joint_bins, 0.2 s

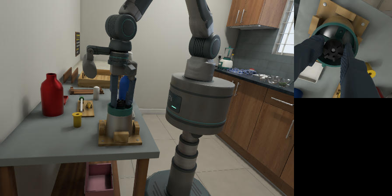R joints -25 38 105 0 37 112, 521 225 953, 0 0 -100, 100 5 0, 34. Torso joints 255. Base. Camera 633 806 1171, -35 -89 -31, -94 33 12

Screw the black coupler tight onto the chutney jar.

130 128 129 129 129 192 82 128 128 128 128
